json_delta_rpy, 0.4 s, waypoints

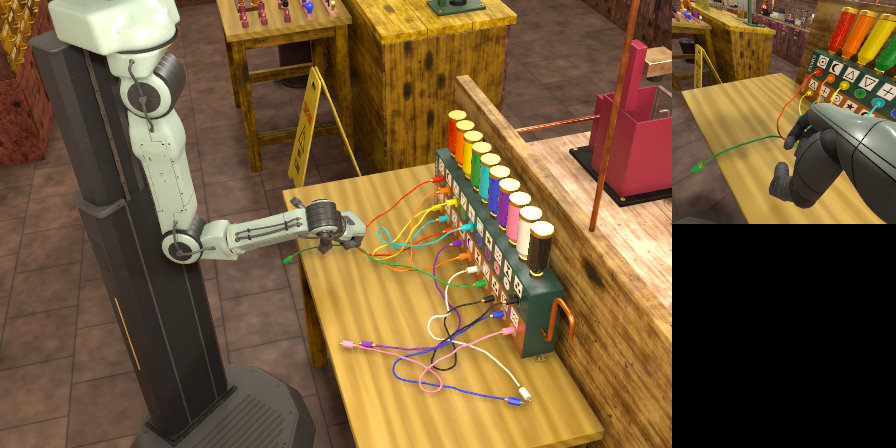R 272 309 114, -38 3 -93, 17 98 -4, 13, tips 22 34 129, 24 79 131, 8 52 89, -14 48 80. Base. Camera 1251 -811 1331, -52 60 -61, 78 62 -6

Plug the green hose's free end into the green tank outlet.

{"arm": {"position": {"x": -75.3, "y": 11.6, "z": -23.6}, "rotation": {"roll": 0.9, "pitch": -1.1, "yaw": 26.2}, "thumb": {"thumb_x": 0.1, "thumb_y": 0.0, "thumb_z": -0.1}, "index": {"index_x": 0.0, "index_y": 0.1, "index_z": 0.0}, "middle": {"middle_x": 0.0, "middle_y": 0.0, "middle_z": 0.1}, "ring": {"ring_x": 0.0, "ring_y": -0.2, "ring_z": -0.6}}, "base": {"forward": 0.2, "left": 0.0, "turn_left": 0.0}}
